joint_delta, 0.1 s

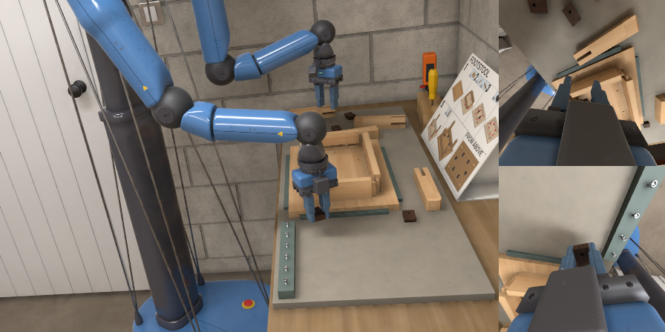R joints -22 19 66 0 -85 59, 515 -44 76, 0 0 -100, -61 -79 0, 27. L joints 40 -6 114 0 -108 43, 318 416 167, 0 0 -100, 99 -11 0, 40. Torso joints 831. Base. Camera 1050 -967 753, -55 71 -44, 82 56 -13

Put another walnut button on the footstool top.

R479487613500399508473 L500501499500501500500 B500500500
